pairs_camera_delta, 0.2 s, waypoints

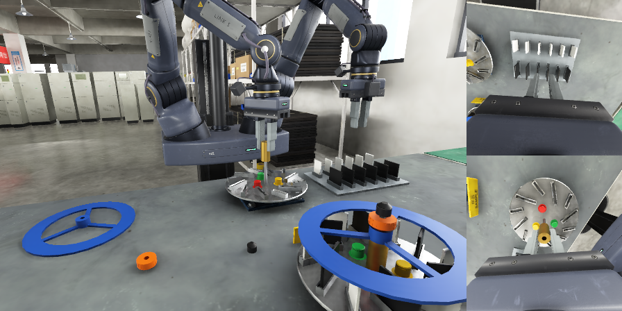R 84 -26 651, 3 96 28, -66 -19 73, 23. L 359 -93 728, 3 96 28, 96 -11 26, 19. Base. Camera 296, -3 -96 -28

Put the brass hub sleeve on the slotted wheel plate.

R: position x=+1 y=+31 z=+9 rotation rx=-0.3 ry=-0.2 rz=+0.4 grip=-23 | L: position x=+0 y=+0 z=+0 | base forward=+0 left=+0 turn_left=+0.0
